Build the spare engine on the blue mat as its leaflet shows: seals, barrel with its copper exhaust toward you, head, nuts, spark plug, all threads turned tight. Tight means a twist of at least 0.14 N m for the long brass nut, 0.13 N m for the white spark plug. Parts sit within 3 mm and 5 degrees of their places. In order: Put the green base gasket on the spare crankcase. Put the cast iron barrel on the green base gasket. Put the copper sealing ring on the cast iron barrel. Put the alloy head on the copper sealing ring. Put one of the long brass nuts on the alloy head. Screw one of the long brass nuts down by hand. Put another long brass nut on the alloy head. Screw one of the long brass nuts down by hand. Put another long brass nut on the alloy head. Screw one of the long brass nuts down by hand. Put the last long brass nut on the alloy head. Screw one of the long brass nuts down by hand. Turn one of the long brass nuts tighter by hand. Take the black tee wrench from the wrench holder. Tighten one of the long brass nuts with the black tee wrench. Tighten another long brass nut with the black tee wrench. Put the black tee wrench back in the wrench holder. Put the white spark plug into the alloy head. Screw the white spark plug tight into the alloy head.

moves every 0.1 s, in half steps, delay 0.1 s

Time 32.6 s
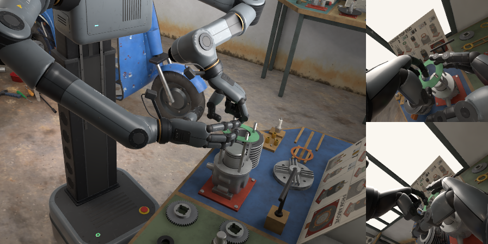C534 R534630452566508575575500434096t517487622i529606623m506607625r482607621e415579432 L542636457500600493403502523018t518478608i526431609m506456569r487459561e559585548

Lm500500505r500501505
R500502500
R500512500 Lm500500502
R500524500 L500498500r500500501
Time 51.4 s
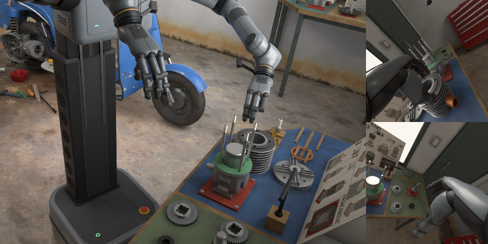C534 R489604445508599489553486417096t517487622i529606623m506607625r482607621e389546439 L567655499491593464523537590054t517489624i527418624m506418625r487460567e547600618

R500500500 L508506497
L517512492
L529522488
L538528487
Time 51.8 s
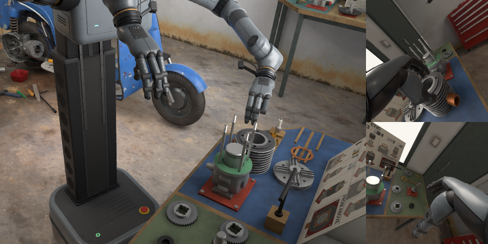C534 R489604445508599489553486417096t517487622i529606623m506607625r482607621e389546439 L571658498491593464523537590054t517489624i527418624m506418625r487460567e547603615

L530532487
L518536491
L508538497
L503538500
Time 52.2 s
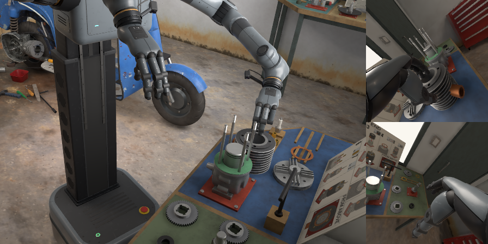C534 R489604445508599489553486417096t517487622i529606623m506607625r482607621e389546439 L576665496491593464522537590054t517489624i527418624m506418625r487460567e547609610

L501530502
L500518500
L498508501
hold
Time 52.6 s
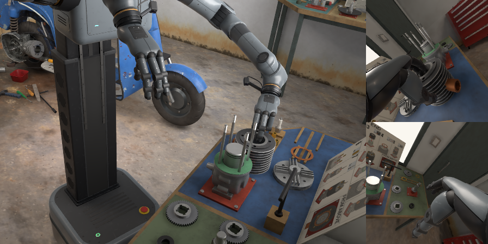C534 R489604445508599489553486417096t517487622i529606623m506607625r482607621e389546439 L576670496491593464522537590054t517489624i527418624m506418625r487460567e546611609

L500500500
Lt500497500i500503501m500503500
Lt500495500i499505501m500505500
Li500505500m500505500
Lt500496500i499506500m500505500
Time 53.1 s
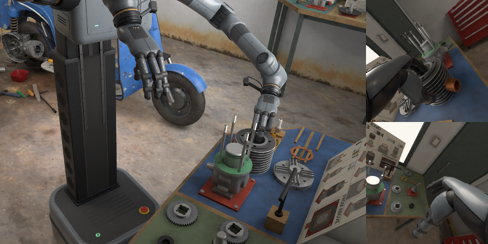C534 R489604445508599489553486417096t517487622i529606623m506607625r482607621e389546439 L576670496491593464522537590047t517485624i526422625m506421625r487460567e546611609

Lt500496500i499506500m500505500
Lt500496500i499506500m500505500
Lt500495500i500502500m500502500
Lt500495500m500500499
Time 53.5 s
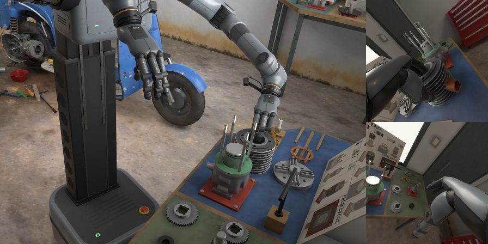C534 R489604445508599489553486417096t517487622i529606623m506607625r482607621e389546439 L576670496491593464522537590038t517481624i526427625m506426625r487460567e546611609

Lt500494499i500505499m500504499r500500499
Lt501483496i499512497m500510497r500500497
Lt502473491i499517495m500516495
Lt503470490i499518495m500516494r500500497
Lt503470490i498518495m500516494r500500497
Lm500516495r500500497
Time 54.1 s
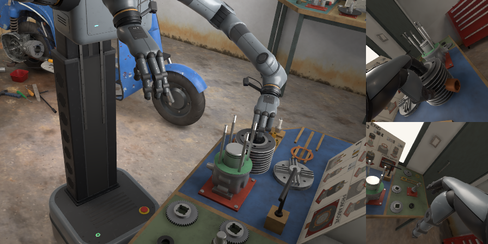C534 R489604444508599489553486417096t517487622i529606623m506607625r482607621e389546439 L576670496491593465522537590033t517478623i526429624m506428624r487460563e546611609

Lr500500497
Lr500500497
hold
L500498500t502474492i499516496m500514495r500499497
L501486502t502480495i499514497m500511496
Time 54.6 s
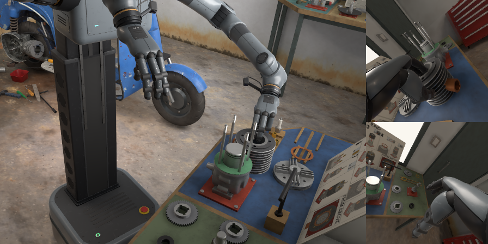C534 R489604445508599489553486417096t517487622i529606623m506607625r482607621e389546439 L576670496491593465522536590033t517478623i526429624m506428625r487459559e546611609

L501472502497498500500
L501442502497494500500t502476494i499515497m500513496r500499499e510468520
L498412501497492500500t503471491i499515496m500513495e513450528
L498394504497490500500t503468490i499514496m500513496r500499499e512444529
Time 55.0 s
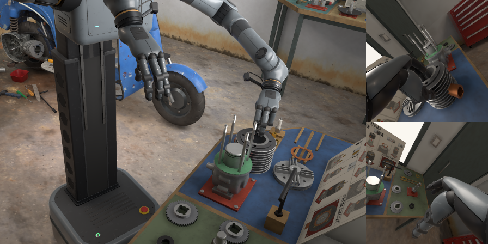C534 R490604445507599489554486417096t517487622i529606623m506607625r482607621e389546439 L576659496493593464519537591009t518466621i525441622m506439621r487458557e548605613

L496412501498488501500t502479492i499509497m500509497e510444527
L499420498500488500500t501491497i499508498m500506499r500499500
L500438500500492500500t498515507i500497503m500495505r500502511
L500470503t499512506i500498502m500496505
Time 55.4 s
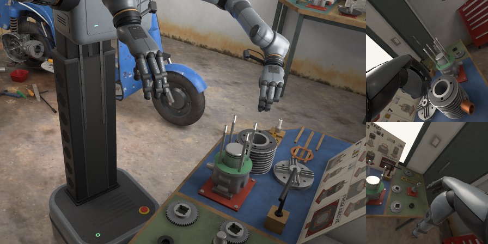C534 R489604444507599489553486417096t517487622i529606623m506607625r482607621e389546439 L576641496496593463512537592000t518455619i524443623m506445621r487458559e550593618

Lt499508505i500500502m500499504
L500500500t500499502i500503501m500503501r500500502
Li500504500m500505500
Lt500499500m500501500
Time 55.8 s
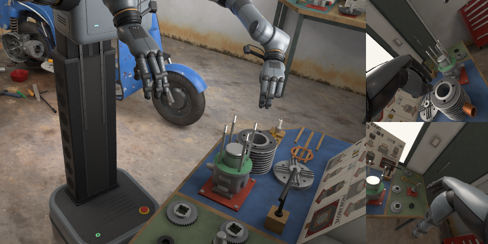C534 R489604445508599489553486417096t517487622i529606623m506607625r482607621e389546439 L576640496496593463512538592001t517462624i524444625m506444625r487460567e550592618

L502508499500502500500t500504500i500496500m500496500
L503518500500506500500t499501500i500499500m500499500
L503528498500510500500t500505500i501494500m500495500
L505536496500512500500m500497500
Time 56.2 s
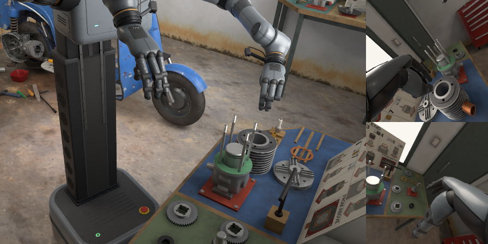C534 R489604445508599489553486417096t517487622i529606623m506607625r482607621e389546439 L576644496494593463516538591005t517464624i524442625m506442625r487460567e550596616

L505540496500514500500t500506500i501494500m500494500
L505540496500514500500t500503500m500497500
L505538496500514500500t500505500i500495500m500495500
L505538496500514500500t500502500i500498500m500498500
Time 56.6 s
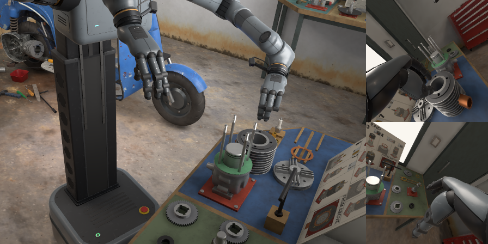C534 R489604445508599489553486417096t517487622i529606623m506607625r482607621e389546439 L577653495490593464525538589017t517470624i525436625m506437625r487460567e550604611

L503542498500510500500t500505500i500495500m500495500
L502546499500506500500t500510500i501491500m500491500
L502548499502504499500t500515500i501486500m500486500
L500552500t500514500i501487500m500487500
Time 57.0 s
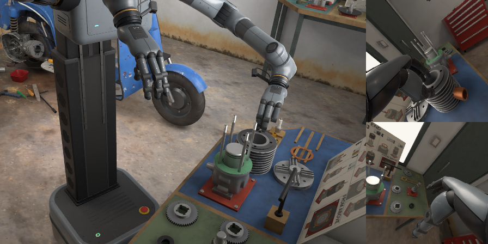C534 R489604445508599488553486417096t517487622i529606623m506607625r482607621e389546439 L578661495489593464530538587031t518474623i526426625m506427625r487460567e549609606

L497560502t499517501m500491500
L496564498t498512503i500501500m500502500
R510506490 L495562494t499511504i500505500m500505500
R512506489 L510508493501500502500t499517505i500503500m500503500 B500500500
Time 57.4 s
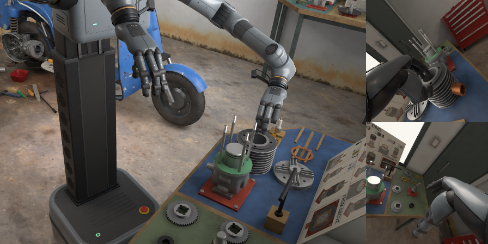C534 R488604446508599488554486417096t517487622i529606623m506607625r482607621e390546439 L579663497491593465531537588028t518466619i526422625m506422625r487460567e548610606

R512506489 L507506490t499522505
hold
Lt500503500
L498492507t500499500
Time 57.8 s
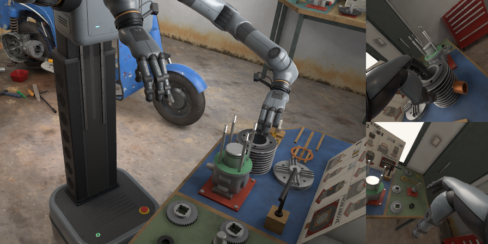C534 R490605444507599489553487417096t517487622i529606623m506607625r482607621e389546439 L580664494490593465531536588048t517487624i526422625m506423625r487460567e549611605

R498498507 L499496508i500499500m500498500
L496500505t500503500i500496500m500495500
R505502496 L489502506500498503500t500503500
L489500506
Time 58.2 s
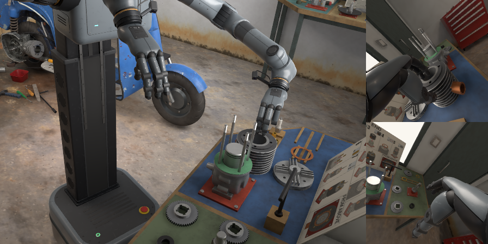C534 R490604445507599489554486417096t517487622i529606623m506607625r482607621e390546439 L579664496489593465530537588052t517488624i527419625m506419625r487460567e548610607

L494500505498500501500
R497500502 L497504502
R497500500 L499510498
L500516497
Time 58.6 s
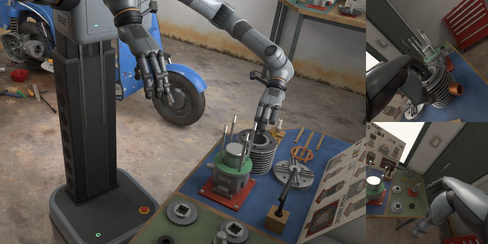C534 R490604445508599489554486417096t517487622i529606623m506607625r482607621e390546439 L578665497489593464529538588053t517488624i527419625m506418625r487460567e547611607

L500518497
L500516500
L498512501
L498510501
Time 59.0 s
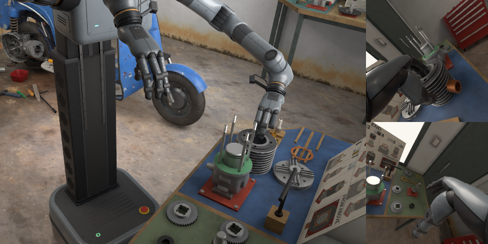C534 R490604445508599489554486417096t517487622i529606623m506607625r482607621e390546439 L578668497489593464529538588054t517488624i527418625m506418625r487460567e546613606

L500510500
hold
L500502500
Lt500498500i500501500m500501500
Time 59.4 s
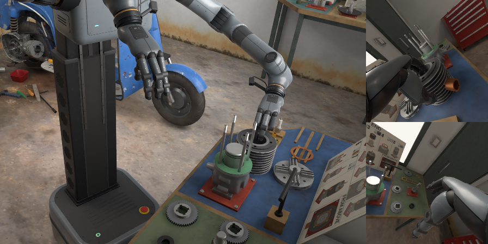C534 R490604445508599489554486417096t517487622i529606623m506607625r482607621e390546439 L578669497489593464529538588053t517488624i527418625m506418625r487460567e546613606

Lt500494500i500505500m500505500
hold
Lt500495500i500499500m500505500
Lt500496500i500499500m500501500
Lt500496500
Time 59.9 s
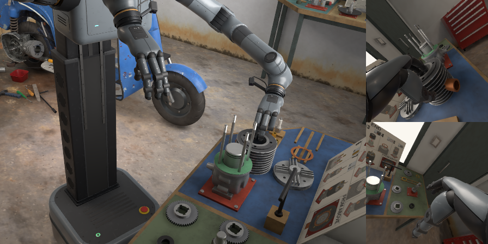C534 R490604445508599489554486417096t517487622i529606623m506607625r482607621e389546439 L578669497489593464529538588044t517481624i527419625m506422625r487460567e546613606

Lt500496500
Lt500496500
Lt500496500
Lt500496500
Lt500496500
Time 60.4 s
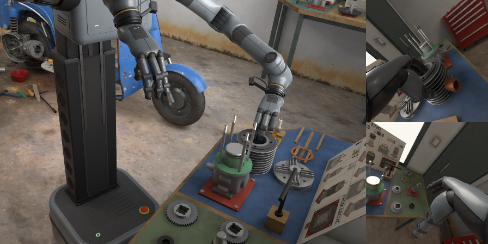C534 R490604445508599489554486417096t517487622i529606623m506607625r482607621e389546439 L578669497489593464529538588039t517475624i527419625m506422625r487460567e546613606

Lt500496500
Lt500494499i500504500m500504499
Lt501483495i499510499m500510497r500500497
Lt503473490i499516498m500516495
Lt503472489m500516495r500500497
Lt503472489i499516497m500517495r500500497
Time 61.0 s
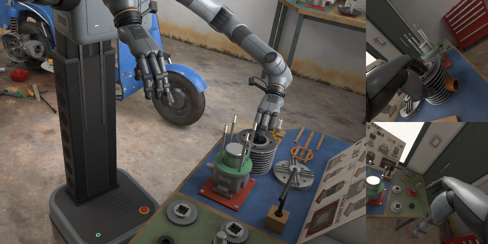C534 R490604445508599489554486417096t517487622i529606623m506607625r482607621e390546439 L578670497489593464529537588033t517472623i526422625m506423624r487460563e546613606

Lr500500497
Lr500500497
Lr500500497
hold
Lr500499498
L501496502
hold
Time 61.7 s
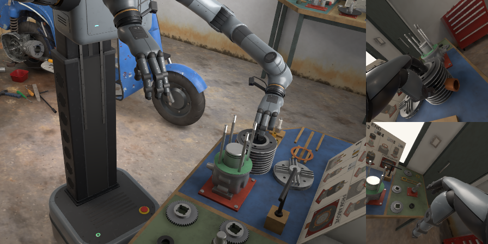C534 R490604445508599489554486417096t517487622i529606623m506607625r482607621e389546439 L578670497489593465529537588033t517472623i526422624m506423624r487459558e546613606

Lr500499498
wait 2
L500496497498502501500
L501494494
L501490494
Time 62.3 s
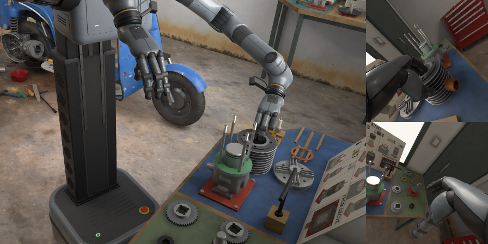C534 R490604445508599489554486417096t517487622i529606623m506607625r482607621e390546439 L578669496488593465530537588033t517473623i526423624m506424624r487458556e547613605

L502486496498500501500
L502482496
L500478497t503470489i499512498m500514496r500499500
L497476500
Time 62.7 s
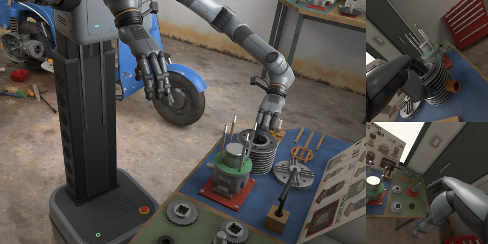C534 R490604444507599489554487417096t517487622i529606623m506607625r482607621e390546439 L578669496488593466530536588033t516473623i526424624m506425625r486458556e547613605

L498476501
hold
L498484501
L497476502494500502500
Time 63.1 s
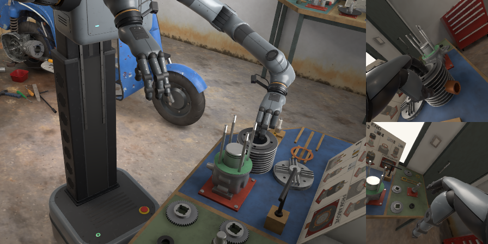C534 R490604444507599489554486417096t517487622i529606623m506607625r482607621e389546439 L578667496488593466530536588033t515473623i526423625m506424625r486457556e548612605

hold
Li499514497m500516494
L497486502
hold
L498490501
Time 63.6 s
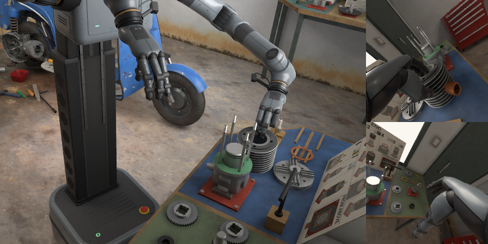C534 R490604444507599489554487417096t517487622i529606623m506607625r482607621e389546439 L578666496488593466530536588034t515473623i526423625m506423626r486457556e548612606

L497494502
L497498502
L497500502e498504497
L496500501e498504497
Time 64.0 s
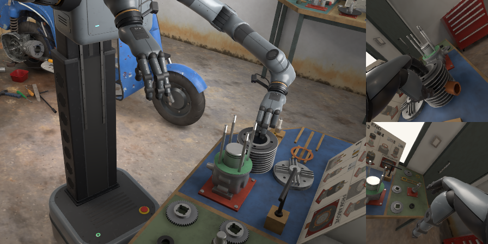C534 R490604445507599489554486417096t517487622i529606623m506607625r482607621e390546439 L579667496488593465529537588033t515474623i526424624m506424626r486457556e547612605

L496500501e499504498
L494508499497500500500t502484496i500506499m500508498e497504500
Lt499500500i500499500m500499500
Lt500501500i500498500m500498500
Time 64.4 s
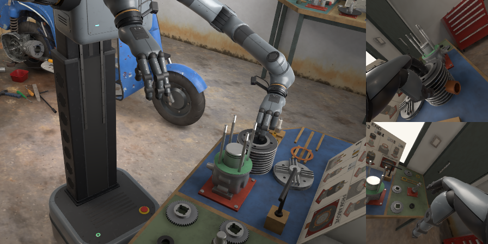C534 R490604445507599489554486417096t517487622i529606623m506607625r482607621e390546439 L578669496488593464529538588034t515475624i526425624m506425625r486457556e547613605

Lt500501500i500497500m500497500
Lt500500499i500497500m500497500
R500500500 Lt500501499i500497500m500497500
Lt501511500i501492501m500493500r500501504
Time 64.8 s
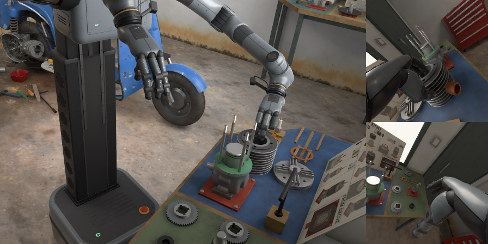C534 R490604445508599489554486417096t517487622i529606623m506607625r482607621e390546439 L578668495488592464530538587040t515478623i526421624m506421625r486457556e547613605

Lt502516500i501491501m500492500r500503506
Lt502512500i501495500m500496499r500503507
Lt501504500i500500499m500500499r500501505
Li500503499r500500504
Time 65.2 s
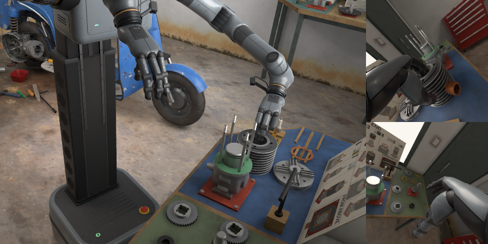C534 R489604445508599489554486417096t517487622i529606623m506607625r482607621e390546439 L578669495488592464530538587061t517492623i527413625m506415625r487460563e547613605

hold
Li500501500r500500502
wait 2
L503504500496502501500
L504508499491504504500
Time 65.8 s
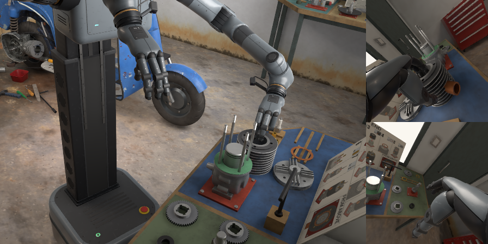C534 R490604445508599489554486417096t517487622i529606623m506607625r482607621e390546439 L578669496487592464530539587059t517491624i527416624m506416624r487460567e547613604

L504512499486506505500
L504512499484508505500
L504512499486508505500
L504508499491504504500
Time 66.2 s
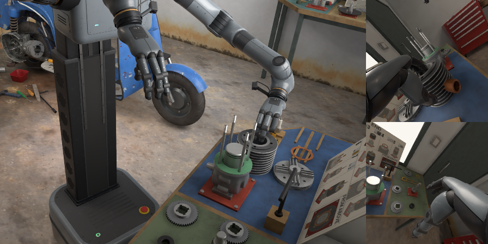C534 R490604445508599489554486417096t517487622i529606623m506607625r482607621e390546439 L579671495482587455532549581059t517491624i527416624m506416624r487460567e544618600

hold
hold
hold
L500500500t500495500i499506500m500505500
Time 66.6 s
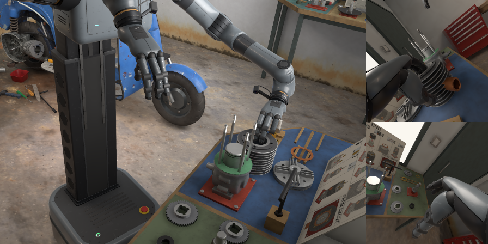C534 R490604445508599489554486417096t517487622i529606623m506607625r482607621e390546439 L579672495480586453533551579059t517491624i527416624m506416624r487460567e544619600

hold
Lt500495500m500505500
Lt500496500i500505500m500505500
Lt500496500i500500501m500505500
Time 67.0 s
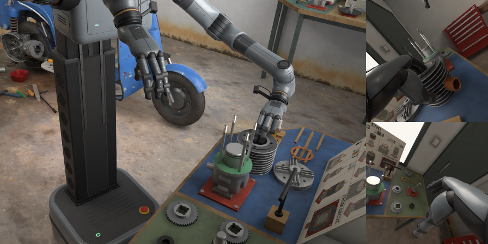C534 R490604445508599489554486417096t517487622i529606623m506607625r482607621e390546439 L579672495480586453532551580047t517485624i526421624m506421625r487460567e544619599

Lt500496500i500499500m500501500
Lt500496500m500499500
Lt500496500
Lt500501500m500501500
Lt501490499i500506500m500507499r500500499
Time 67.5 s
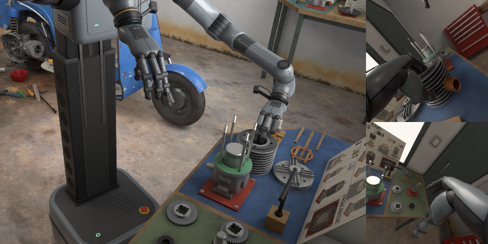C534 R490604445508599489554486417096t517487622i529606623m506607625r482607621e390546439 L579672495480586453533551580044t517481624i527420624m506421625r487460567e544619599

Lt502479495i499512499m500513497r500500497
Lt503470491i499516498m500516495
Lr500500497
Lt503470490i499515497m500516495r500500497
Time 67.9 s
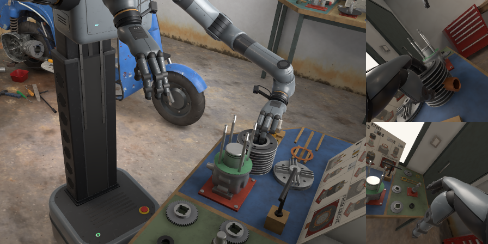C534 R490604445508599489554486417096t517487622i529606623m506607625r482607621e390546439 L579672495480586453533551580038t517478623i526424624m506424624r487460564e544619600

Lt503470491r500500497
Lr500500497
Lm500516495r500500497
L501498502
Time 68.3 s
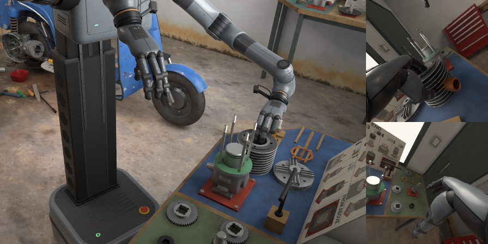C534 R489604445508599489554486417096t517487622i529606623m506607625r482607621e390546439 L579672495481587454533550580037t517479623i526425624m506425624r487460560e544619600

L501496502i499514498r500499498
L501492502
L501488502
L501484502r500499499
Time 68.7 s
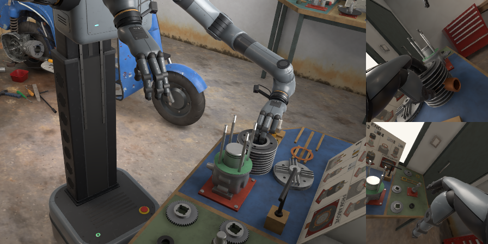C534 R490604444507599489554486417096t517487622i529606623m506607625r482607621e390546439 L579672495480587454533550580037t517479623i526425624m506425625r487459558e545619600

L501480502
L500476500
L500472500
L499472498t503468490i499511498r500499499
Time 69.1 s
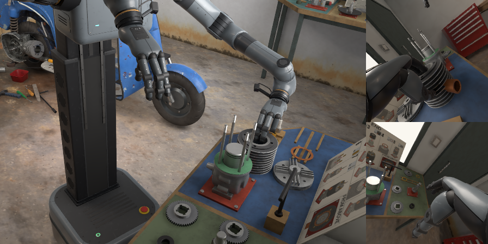C534 R490604445507599489554487417096t517487622i529606623m506607625r482607621e390546439 L579670495481587455533549581037t516480624i526427625m506426625r487458557e545618601

Li499512497
hold
hold
hold
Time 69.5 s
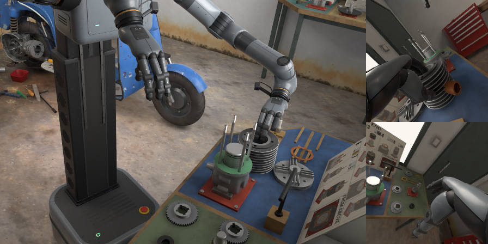C534 R490604444507599489554487417096t517487622i529606623m506607625r482607621e390546439 L580669495481587455533549581037t515480624i526427625m506426625r486457556e545618601

L499464506491500502500
L498448507
L498434507492496503500
L498424507494492505500
